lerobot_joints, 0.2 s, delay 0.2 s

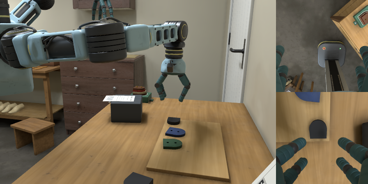R joints 101 64 -97 84 -85 94 70, 510 -392 103, 0 1 -100, -64 77 1, 48, tips 19 -32 131, 19 32 131, -19 32 131, -19 -33 131. L joints 140 4 -139 36 -29 111 -70, 527 156 386, 0 0 -100, 0 -100 0, 112, tips 19 66 131, 19 -66 131, -19 -66 131, -19 66 131. Torso joints 589. Base. Camera -64 -1004 335, 55 79 -25, 82 -57 0
{"right_j1.pos": 101.4, "right_j2.pos": 64.2, "right_j3.pos": -96.9, "right_j4.pos": 84.4, "right_j5.pos": -85.0, "right_j6.pos": 93.6, "right_j7.pos": 70.3, "right_grip.pos": 43, "right_thumb_x.pos": 19.0, "right_thumb_y.pos": -31.8, "right_thumb_z.pos": 130.8, "right_index_x.pos": 18.6, "right_index_y.pos": 32.4, "right_index_z.pos": 131.3, "right_middle_x.pos": -18.6, "right_middle_y.pos": 31.9, "right_middle_z.pos": 131.2, "right_ring_x.pos": -18.6, "right_ring_y.pos": -32.9, "right_ring_z.pos": 131.4, "left_j1.pos": 140.4, "left_j2.pos": 4.3, "left_j3.pos": -139.4, "left_j4.pos": 35.9, "left_j5.pos": -29.4, "left_j6.pos": 111.0, "left_j7.pos": -69.9, "left_grip.pos": 100, "left_thumb_x.pos": 18.5, "left_thumb_y.pos": 66.1, "left_thumb_z.pos": 131.1, "left_index_x.pos": 18.6, "left_index_y.pos": -66.1, "left_index_z.pos": 131.0, "left_middle_x.pos": -18.6, "left_middle_y.pos": -66.1, "left_middle_z.pos": 131.0, "left_ring_x.pos": -18.6, "left_ring_y.pos": 66.1, "left_ring_z.pos": 131.0, "t1.pos": 588.9, "forward.pos": 0.0, "left.pos": 0.0, "turn_left.pos": 0.0}

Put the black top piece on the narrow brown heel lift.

{"right_j1.pos": 96.9, "right_j2.pos": 67.0, "right_j3.pos": -98.3, "right_j4.pos": 84.5, "right_j5.pos": -87.3, "right_j6.pos": 88.2, "right_j7.pos": 67.7, "right_grip.pos": 43, "right_thumb_x.pos": 19.0, "right_thumb_y.pos": -31.3, "right_thumb_z.pos": 130.8, "right_index_x.pos": 18.6, "right_index_y.pos": 32.2, "right_index_z.pos": 131.4, "right_middle_x.pos": -18.6, "right_middle_y.pos": 32.2, "right_middle_z.pos": 131.3, "right_ring_x.pos": -18.6, "right_ring_y.pos": -33.7, "right_ring_z.pos": 131.4, "left_j1.pos": 140.5, "left_j2.pos": 4.4, "left_j3.pos": -139.5, "left_j4.pos": 36.1, "left_j5.pos": -29.4, "left_j6.pos": 111.0, "left_j7.pos": -69.9, "left_grip.pos": 100, "left_thumb_x.pos": 18.5, "left_thumb_y.pos": 66.1, "left_thumb_z.pos": 131.1, "left_index_x.pos": 18.6, "left_index_y.pos": -66.1, "left_index_z.pos": 131.0, "left_middle_x.pos": -18.6, "left_middle_y.pos": -66.1, "left_middle_z.pos": 131.0, "left_ring_x.pos": -18.6, "left_ring_y.pos": 66.1, "left_ring_z.pos": 131.0, "t1.pos": 588.9, "forward.pos": -0.2, "left.pos": 0.1, "turn_left.pos": 0.0}
